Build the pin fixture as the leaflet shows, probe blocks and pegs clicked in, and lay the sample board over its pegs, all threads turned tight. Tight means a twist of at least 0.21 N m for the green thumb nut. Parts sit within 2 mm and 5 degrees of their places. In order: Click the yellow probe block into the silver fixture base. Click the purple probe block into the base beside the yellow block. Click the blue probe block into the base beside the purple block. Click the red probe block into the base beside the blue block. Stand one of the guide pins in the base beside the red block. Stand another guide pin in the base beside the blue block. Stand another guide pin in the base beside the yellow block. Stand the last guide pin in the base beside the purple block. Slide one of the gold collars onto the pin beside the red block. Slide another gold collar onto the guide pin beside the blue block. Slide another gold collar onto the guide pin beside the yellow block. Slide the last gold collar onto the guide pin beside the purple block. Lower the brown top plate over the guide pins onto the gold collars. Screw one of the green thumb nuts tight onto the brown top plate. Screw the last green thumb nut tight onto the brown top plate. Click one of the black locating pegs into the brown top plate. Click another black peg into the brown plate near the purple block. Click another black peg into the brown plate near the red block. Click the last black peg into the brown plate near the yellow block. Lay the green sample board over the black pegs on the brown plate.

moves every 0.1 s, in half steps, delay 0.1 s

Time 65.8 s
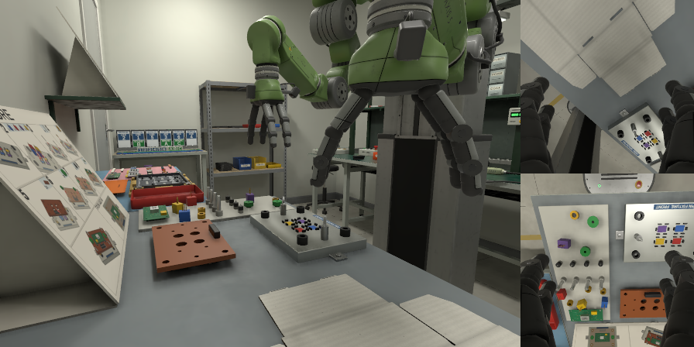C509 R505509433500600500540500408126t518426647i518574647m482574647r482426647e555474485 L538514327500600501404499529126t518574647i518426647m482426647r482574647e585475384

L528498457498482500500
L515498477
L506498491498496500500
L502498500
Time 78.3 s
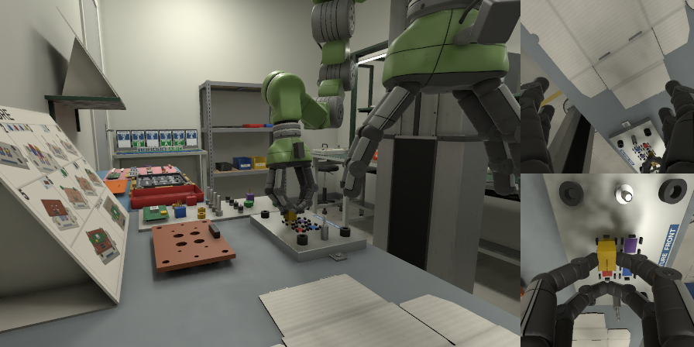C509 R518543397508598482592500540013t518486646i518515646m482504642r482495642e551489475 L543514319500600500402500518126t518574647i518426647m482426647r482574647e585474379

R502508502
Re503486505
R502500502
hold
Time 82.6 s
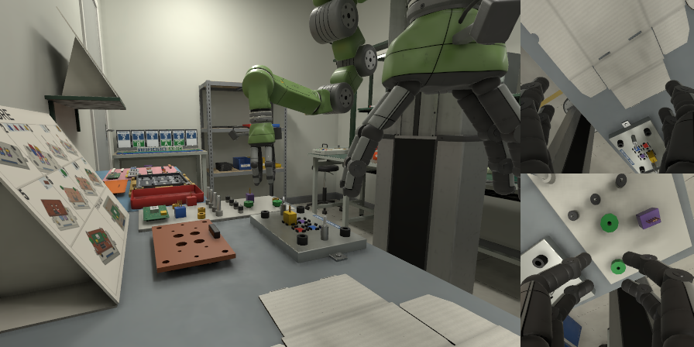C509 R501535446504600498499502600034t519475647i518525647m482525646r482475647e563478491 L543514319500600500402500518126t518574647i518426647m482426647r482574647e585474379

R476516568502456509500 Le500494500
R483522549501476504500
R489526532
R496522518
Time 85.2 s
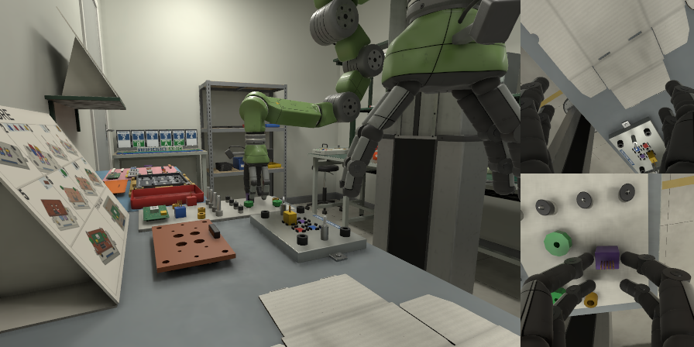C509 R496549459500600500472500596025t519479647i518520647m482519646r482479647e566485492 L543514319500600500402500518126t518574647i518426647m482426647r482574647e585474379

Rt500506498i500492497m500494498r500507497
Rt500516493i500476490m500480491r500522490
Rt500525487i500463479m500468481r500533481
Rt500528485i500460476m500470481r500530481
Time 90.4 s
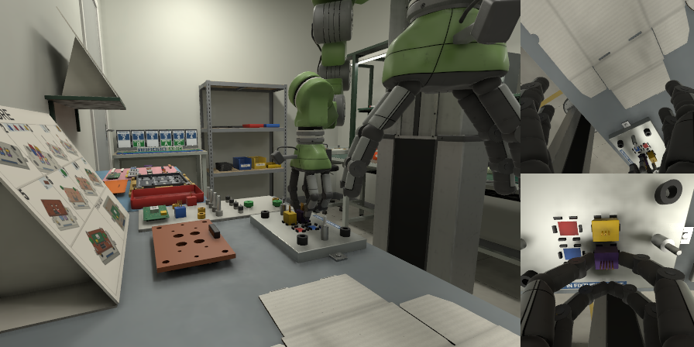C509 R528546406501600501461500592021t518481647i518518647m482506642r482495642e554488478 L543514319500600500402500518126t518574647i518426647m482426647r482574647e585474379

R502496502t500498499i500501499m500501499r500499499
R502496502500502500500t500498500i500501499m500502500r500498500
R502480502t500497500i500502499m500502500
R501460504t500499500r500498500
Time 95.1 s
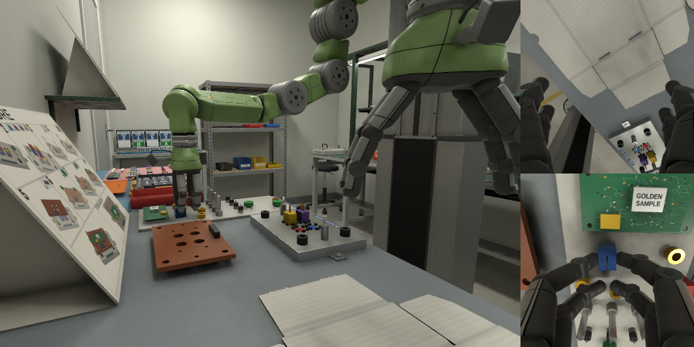C509 R454549425500600500455500589015t518485646i518516646m482507643r482494643e520480465 L543514319500600500402500518126t518574647i518426647m482426647r482574647e585474380

R506472501i500460475r500528481
R520458494500502500500
R544452485500506500500
R563458475500524500500i500459475
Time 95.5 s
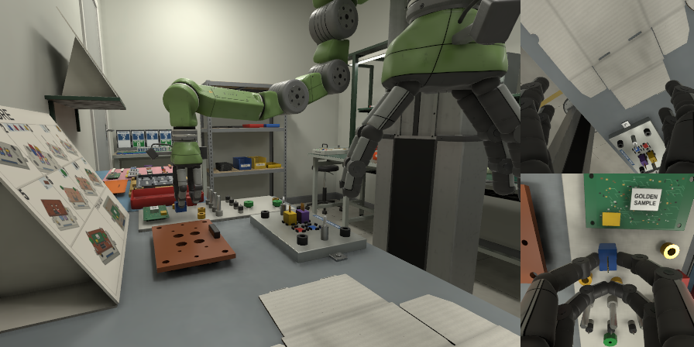C509 R455544424500600500456500590013t518487646i518516646m482506642r482496642e521479465 L543514319500600500402500518126t518574647i518426647m482426647r482574647e585474380

R573472467500550498500
R583482461500566498500
R594488456500568498500
R603488453500564498500
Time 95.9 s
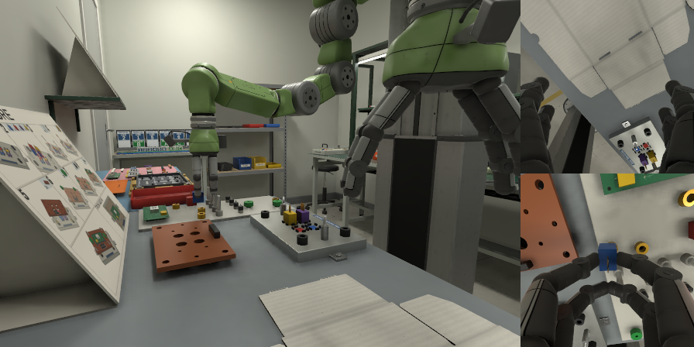C509 R469538418499600500484500599013t518487646i518516646m482506642r482496642e530480466 L543514319500600500402500518126t518574647i518426647m482426647r482574647e585474380

R607488452500564498500
R607488452500564498500
R605488452500564498500
R603488453500562498500
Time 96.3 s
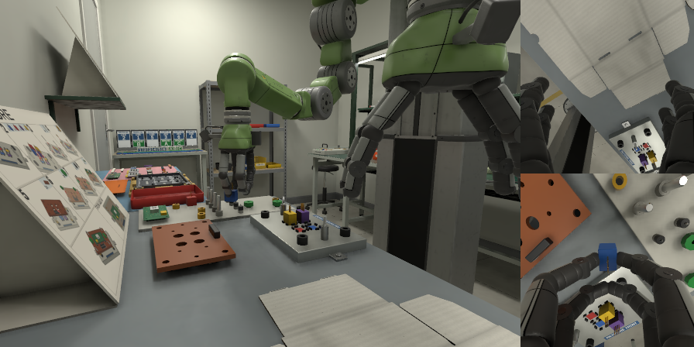C509 R490535408499600500530500595013t518487646i518516646m482506642r482496642e540484466 L543514319500600500402500518126t518574647i518426647m482426647r482574647e585474380

R603486453498562498500
R598488455498564498500
R594490458500568498500
R584498462500564498500
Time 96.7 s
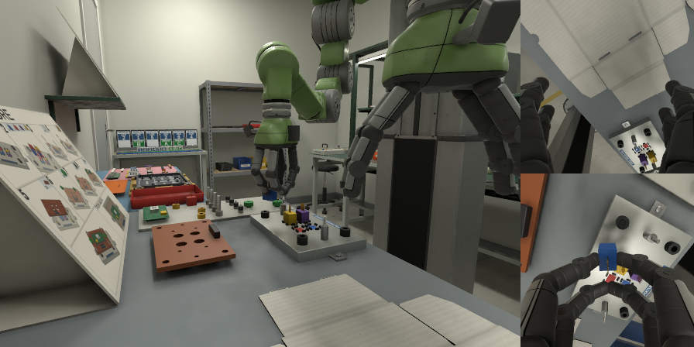C509 R511533398499600500568500573013t518487646i518516646m482506642r482496642e546486465 L543514319500600500402500518126t518574647i518426647m482426647r482574647e585474379

R573508467498554500500
R559526476498538500500
R542542485
R524548493
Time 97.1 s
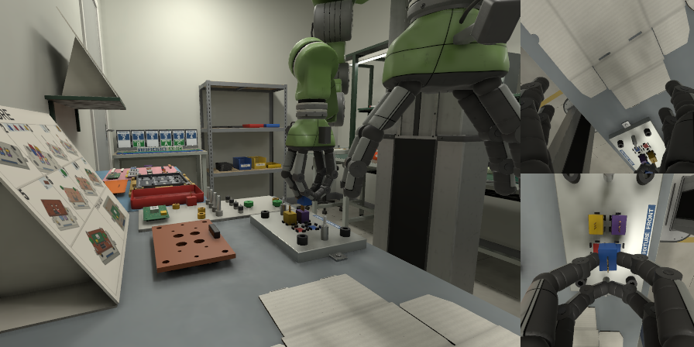C509 R527535391499600500591501542013t518487646i518516646m482506642r482496642e550489462 L543514319500600500402500518126t518574647i518426647m482426647r482574647e585474380

R511540498498500498500
R503526503
hold
hold
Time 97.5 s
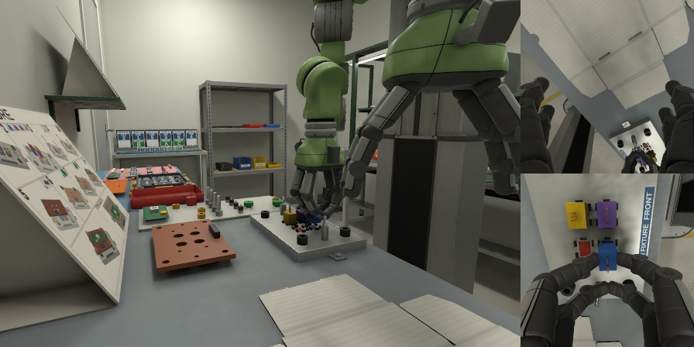C509 R530543389500600500592500540013t518487646i518516646m482506642r482496642e551492463 L543514319500600500402500518126t518574647i518426647m482426647r482574647e585474380

hold
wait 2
R500500502
R500502502
R500506502
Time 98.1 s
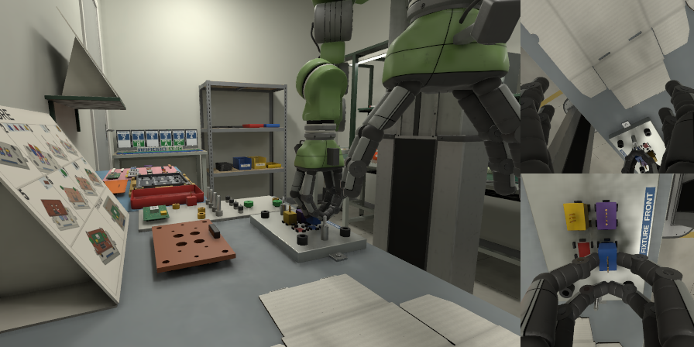C509 R530544389500600500592500540013t518487646i518516646m482506642r482496642e551492463 L543514319500600500402500518126t518574647i518426647m482426647r482574647e585474379

R501510504
hold
hold
hold
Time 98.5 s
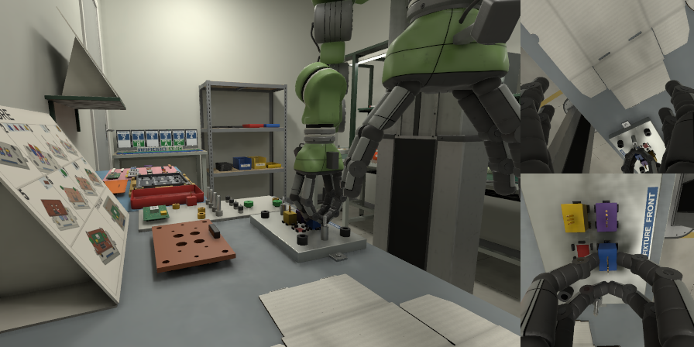C509 R530545390500600500592500540013t518487646i518516646m482506642r482496642e551492463 L543514319500600500402500518126t518574647i518426647m482426647r482574647e585474380

hold
hold
R500500500
R500502500
R502506502
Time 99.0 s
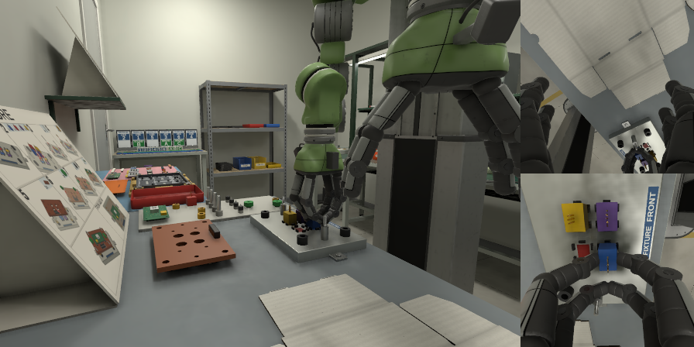C509 R530545389500600500592500540013t518487646i518516646m482506642r482496642e551492463 L543514319500600500402500518126t518574647i518426647m482426647r482574647e585474379

R502512502
R502516502
R501522504
hold
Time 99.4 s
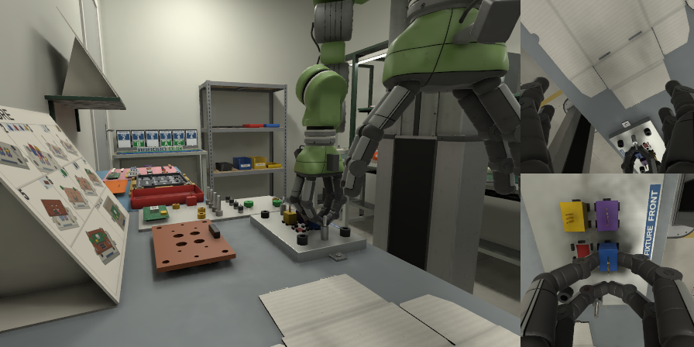C509 R530546389500600500592500540013t519487645i518516646m482506642r482496642e551493463 L543514319500600500402500518126t518574647i518426647m482426647r482574647e585474379

hold
R502510502
R502500502
R502494502
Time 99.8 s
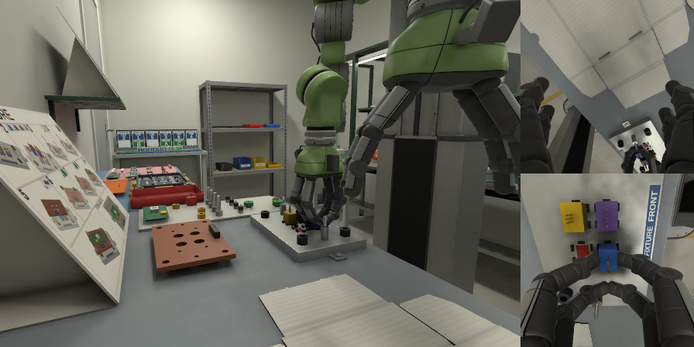C509 R530546389500600500592500540013t519487645i518516646m482506642r482496642e550493463 L543514319500600500402500518126t518574647i518426647m482426647r482574647e585474379

R502488502
R502488502
hold
hold
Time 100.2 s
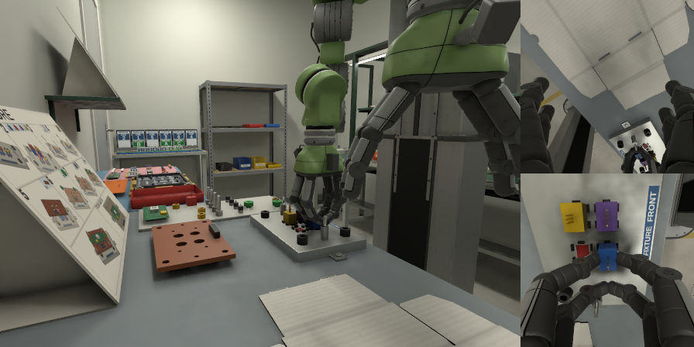C509 R530546389501600500592499540013t518487646i518516647m482506642r482496642e551493463 L543514318500600500402500518126t518574647i518426647m482426647r482574647e585474379

R500490502500502502500t500515493i500477490m500485492r500515492
Rt500501500i500499500m500499500r500501500
Rt500499500i500501500m500501500r500499500
R502492502502498500500t500499500i500501500m500501500r500499500
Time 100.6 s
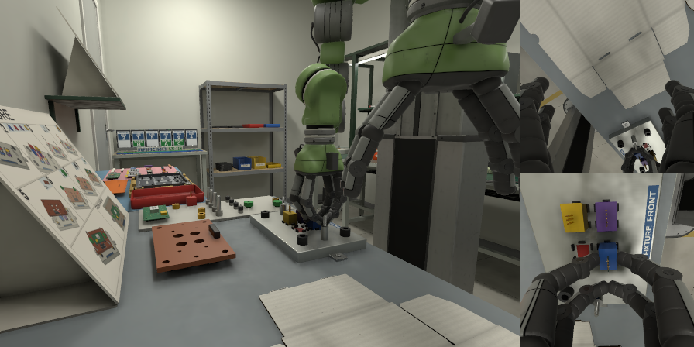C509 R530545389500600499592500539016t518485647i518518648m482507643r482495643e551493463 L543514319500600500402500518126t518574647i518426647m482426647r482574647e585474380

Rt500498499i500500498m500501499r500499499
R502498502500502500500t500497500i500501499m500502500r500498500
R502482502500502500500t500491500i500508499m500511502r500487502
R499462506m500514503r500484503
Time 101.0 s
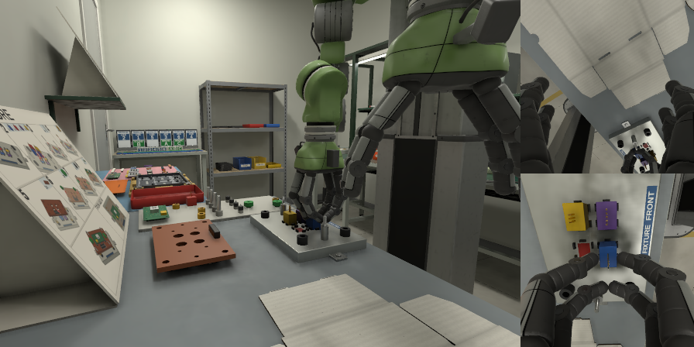C509 R530544389500600500592500539021t518482646i518519647m482509643r482492643e551492463 L543514319500600500402500518126t518574647i518426647m482426647r482574647e585474379

R486452515i500505500m500513503r500486503
R469454528t500498500m500508502r500491502
R444466549498498502500m500505501
R424480565496498501500
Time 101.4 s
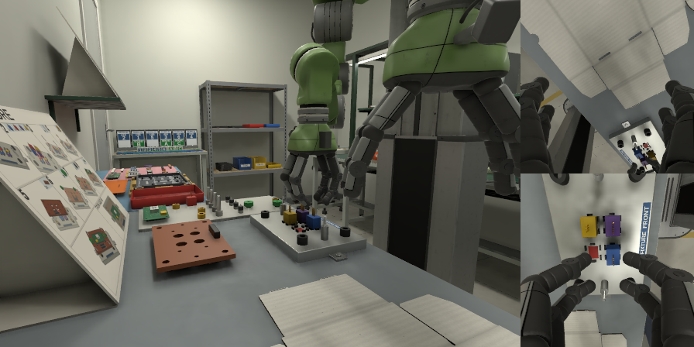C509 R525535393500600499592500539034t518475646i518526647m482523646r482476646e550490464 L543514319500600500402500518126t518574647i518426647m482426647r482574647e585474380

R412494574495496503500
R409498578495496503500r500499500e493496539
R407500577e494496534
R407498577497498503500e490496524
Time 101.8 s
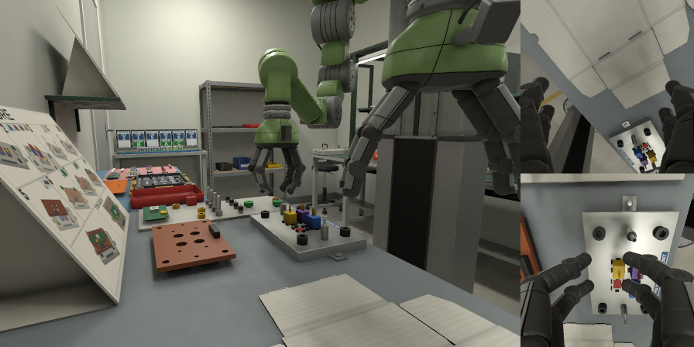C509 R507533408499600495591503541035t518475646i518526647m482525647r482475647e549490472 L543514319500600500402500518126t518574647i518426647m482426647r482574647e585474380

R409500578497496503500e489500520
R409500578495496503500e486496515 Le500502500
R407500575495498503500
R407500577497498503500
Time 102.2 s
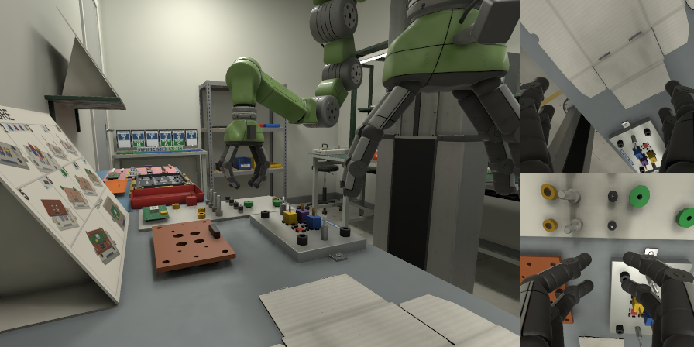C509 R488533423498600492590505543035t518475646i518526647m482525647r482475647e546489477 L543514319500600500402500518126t518574647i518426647m482426647r482574647e585474380

R407500577497498503500
R409500576495496503500
R410502574495496505500
R416506571495496505500
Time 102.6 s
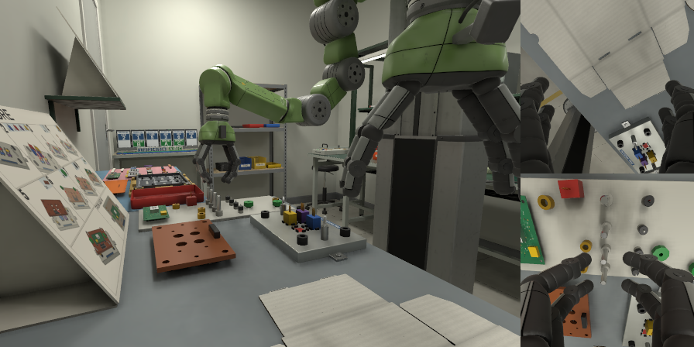C509 R469533438497599488589508545035t518475646i518526647m482525647r482475647e539488478 L543514319500600500402500518126t518574647i518426647m482426647r482574647e585474380

R432516558
R452526540
R475530521
R492528508
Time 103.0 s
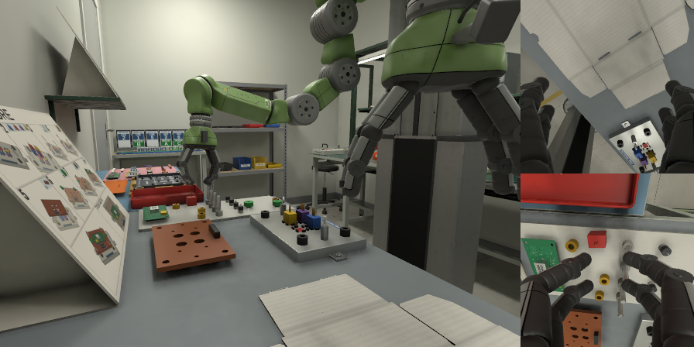C509 R456537449496599486588510546035t518475646i518526647m482525647r482475647e531487479 L542514319500600500402500518126t518574647i518426647m482426647r482574647e585474380

R502518502
hold
hold
hold
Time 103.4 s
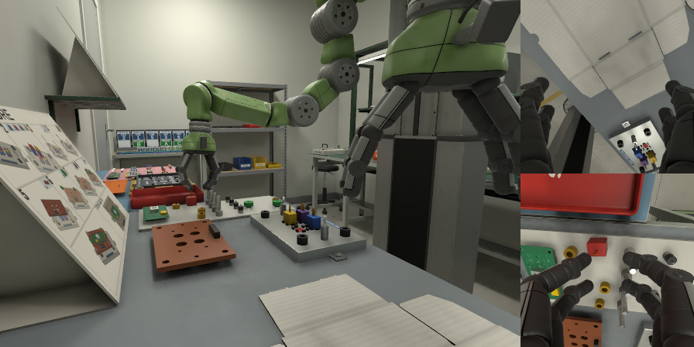C509 R455541449496599487588510546035t518475646i518526647m482525647r482475647e531488480 L543514319500600500402500518126t518574647i518426647m482426647r482574647e585474380

hold
Rt500482500i500490501m500490501r500510501
hold
Ri500489500m500489500r500511500
Ri500490499m500491499r500510499
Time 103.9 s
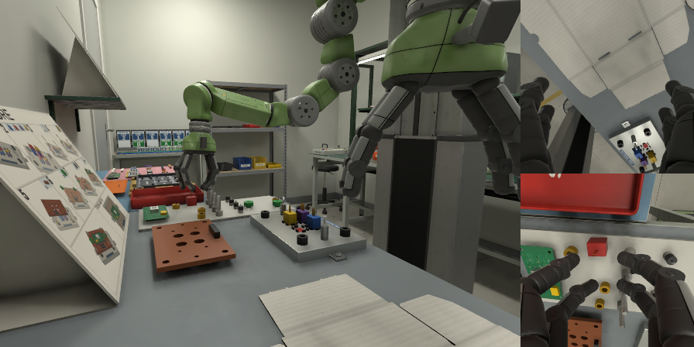C509 R455541449496599487588510546043t518459647i518518648m482517648r482482648e531488480 L543514319500600500402500518126t518574647i518426647m482426647r482574647e585474380

hold
hold
hold
Rm500499500
hold
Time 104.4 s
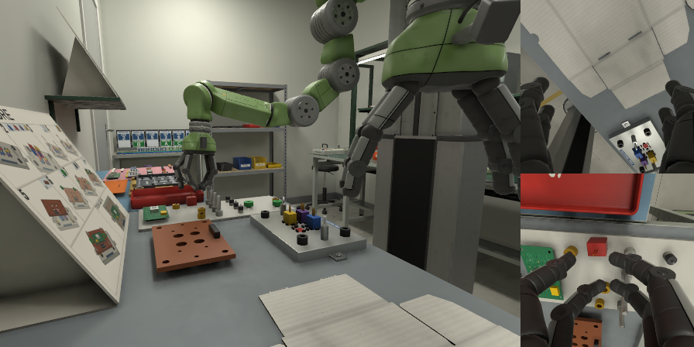C509 R455541449496599487588510546036t518457646i518510647m482510647r482491647e531488480 L543514319500600500402500518126t518574647i518426647m482426647r482574647e585474380

hold
R502510500
R502522500
R502530500
R502530500500502500500
R502528500
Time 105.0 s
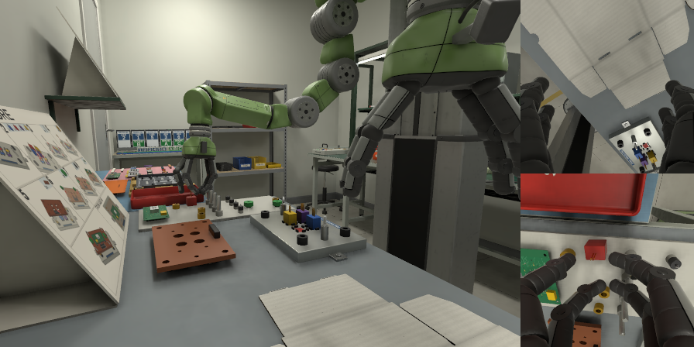C509 R455544449496599487588510546036t518457646i518510647m482510647r482491647e532489480 L543514319500600500402500518126t518574647i518426647m482426647r482574647e585474380

R502524500
R502514500
hold
hold
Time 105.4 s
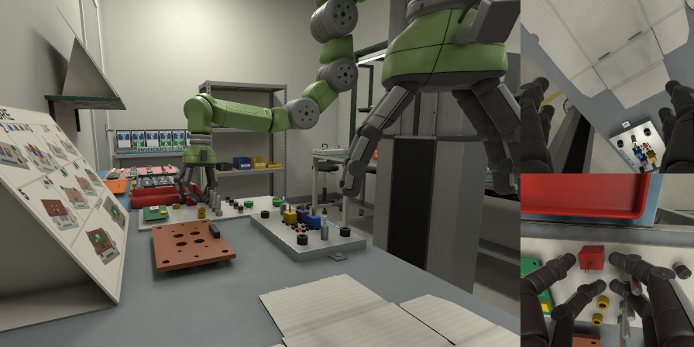C509 R455550449496599487589510545036t518457646i518510647m482510647r482491647e532490480 L543514319500600500402500518126t518574647i518426647m482426647r482574647e585474380

hold
hold
Rt500517500i500491495
hold
Rt500513500
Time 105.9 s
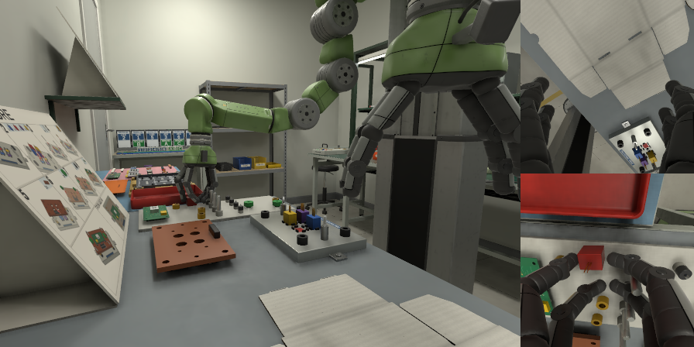C509 R456550449496599487589510545024t518466647i518506644m482510647r482491647e532490480 L543514319500600500402500518126t518574647i518426647m482426647r482574647e585474380

Rt500513499i500492496
Rt500517498i500487493
Rt500521496i500483491
R502500502t500523494i500482490
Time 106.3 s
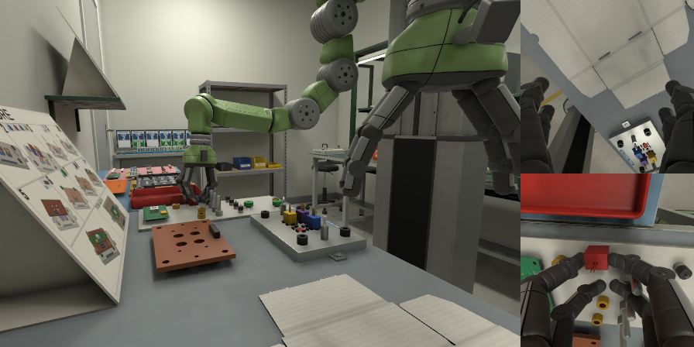C509 R455549449496599487589510545020t518471648i518507645m482510647r482491647e532490480 L543514319500600500402500518126t518574647i518426647m482426647r482574647e585474380

Rt500524491i500482490
Rt500524489i500482490
hold
hold
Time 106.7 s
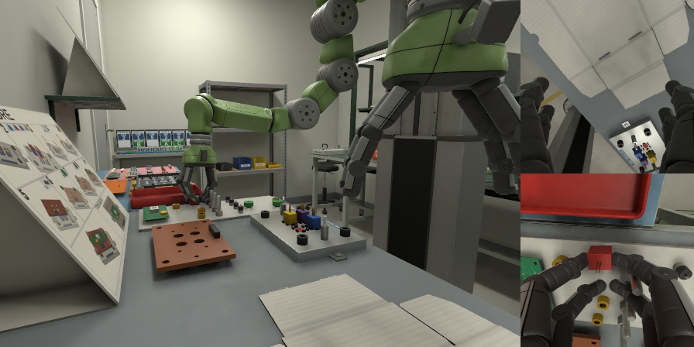C509 R455549449495599487589510545020t518475646i518511645m482510647r482491647e532490480 L543514319500600500402500518126t518574647i518426647m482426647r482574647e585474380

hold
R503486503
R504470501
R505450497
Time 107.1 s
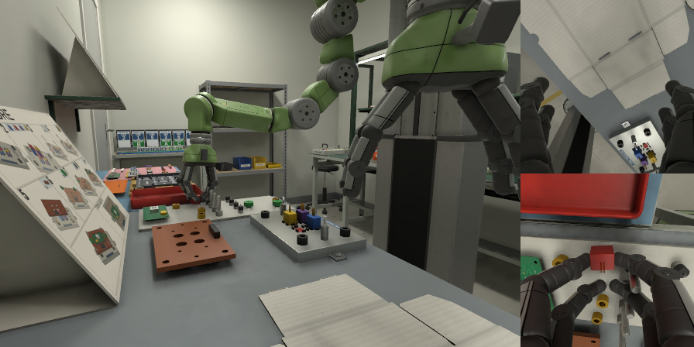C509 R456548449496599487589510545020t518477645i518513646m482510647r482491647e532490480 L543514319500600500402500518126t518574647i518426647m482426647r482574647e585474380

R512440490500502500500
R530440474500510500500
R547446455500520500500
R563466438500542500500
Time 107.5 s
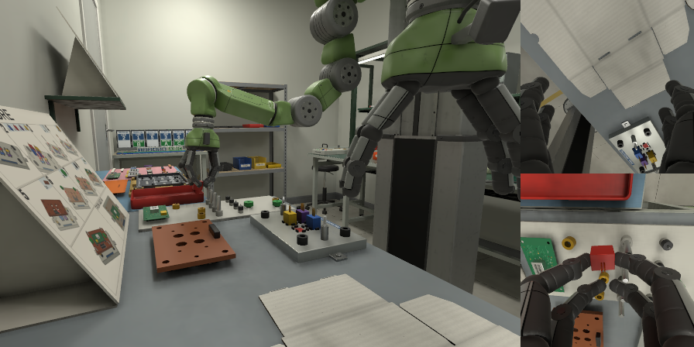C509 R459536445494599487591510541020t518477645i518513646m482510647r482491647e534488479 L543514319500600500402500518126t518574647i518426647m482426647r482574647e585474380

R570482426500560502500
R578494417498566502500
R583496414498564502500
R585498415500562502500
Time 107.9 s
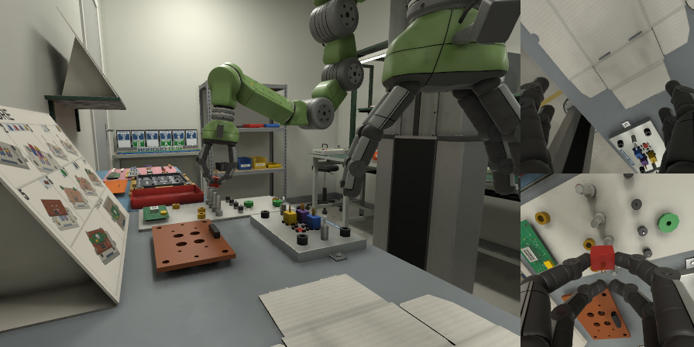C509 R476533427487599491599513496020t518477645i518513646m482510647r482491647e544491477 L543514319500600500402500518126t518574647i518426647m482426647r482574647e585474380

R582498416500562502500
R582498416498562502500
R582498418498562500500
R582496420500562500500
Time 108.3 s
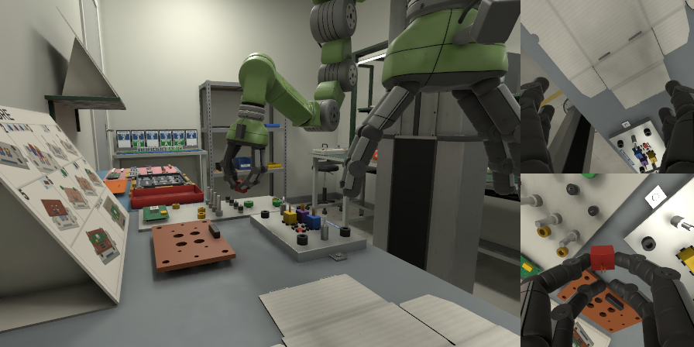C509 R491533412483598497590515459020t518477645i518513646m482510647r482491647e546492474 L543514319500600500402500518126t518574647i518426647m482426647r482574647e585474380

R580496420500562500500
R579498421500564502500
R574500426500564502500
R563506438500558500500
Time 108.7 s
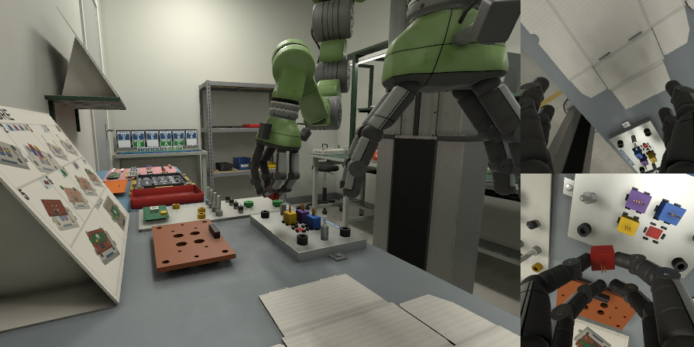C509 R507532395482598506563516424020t518478645i518513646m482510647r482491647e547491463 L543514319500600500402500518126t518574647i518426647m482426647r482574647e585474380

R552518450500550498500
R540538466500530498500
R530552478498512500500
R517550489
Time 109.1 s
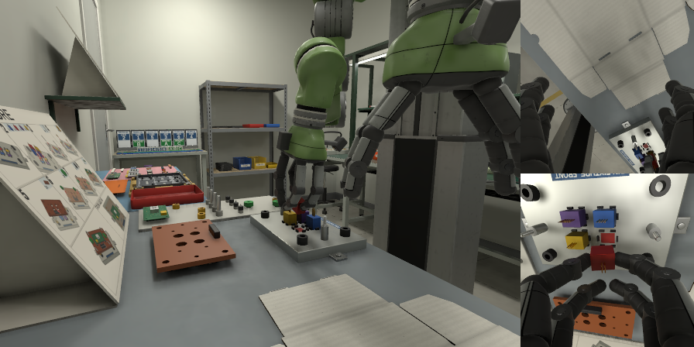C509 R517538386484598513538518409020t518478645i518513646m482510647r482491647e547489452 L543514319500600500402500518126t518574647i518426647m482426647r482574647e585474380

R507536497
R502520502
hold
hold
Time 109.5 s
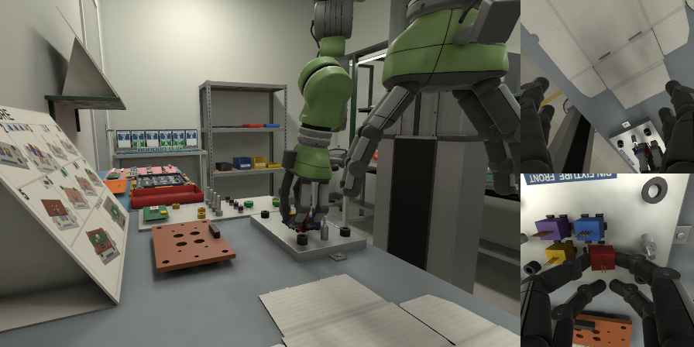C509 R519545384484598512538517409020t518478645i518513646m482510647r482491647e548491451 L543514319500600500402500518126t518574647i518426647m482426647r482574647e585474380

hold
hold
R499498504500504500500
R497500505500508500500
R497500505500510500500
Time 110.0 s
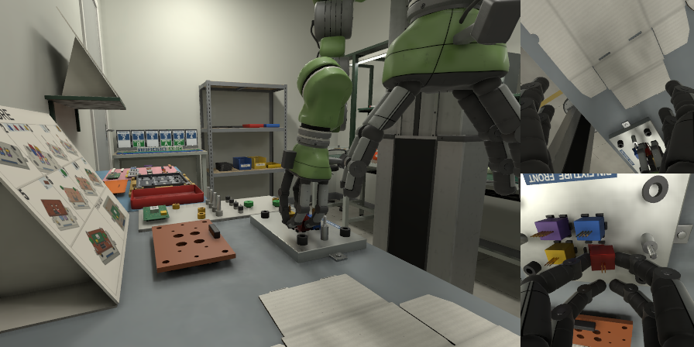C509 R518545385484598512536517408020t518478645i518513646m482510647r482491647e548491452 L543514319500600500402500518126t518574647i518426647m482426647r482574647e585474380

R497500503500510500500
R499506504
R500512502
R501512504
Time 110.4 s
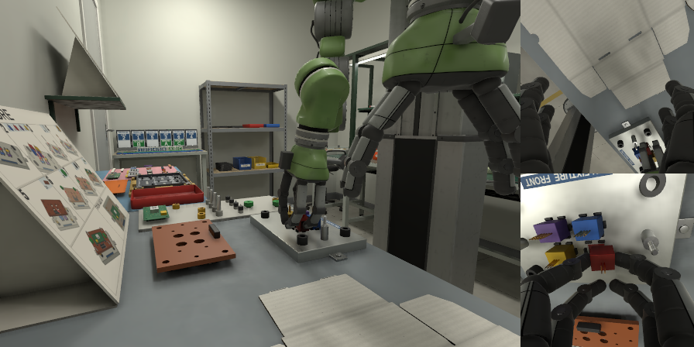C509 R518545385485598512531516406020t518477645i518513645m482510647r482491647e548491451 L543514319500600500402500518126t518574647i518426647m482426647r482574647e585474380

R501510504
hold
hold
hold
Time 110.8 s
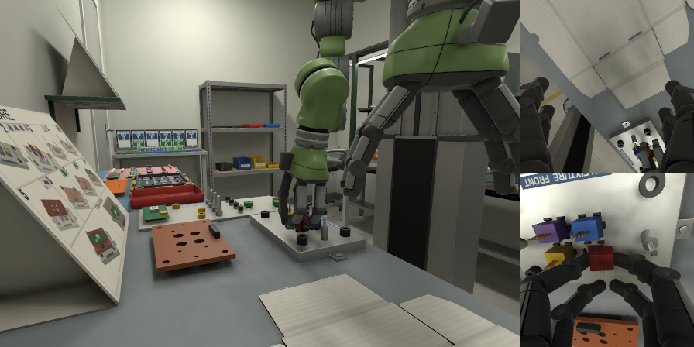C509 R518545385485598512531517406020t518477645i518512645m482510647r482491647e547491451 L543514319500600500402500518126t518574647i518426647m482426647r482574647e585474379

hold
R501500504
R501492504
hold
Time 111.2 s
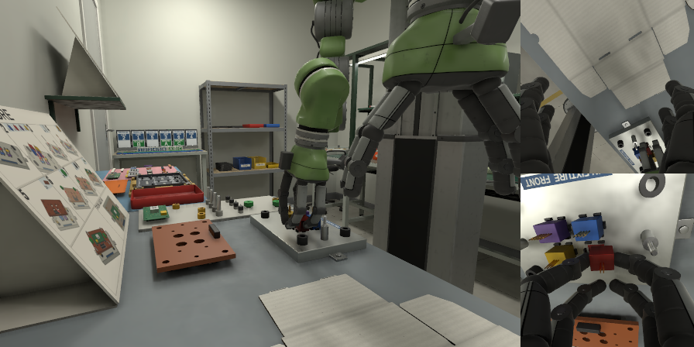C509 R518545385485598513531517406020t518477645i518513645m482510647r482491647e547491451 L543514319500600500402500518126t518574647i518426647m482426647r482574647e585474379

hold
R501500504
hold
hold
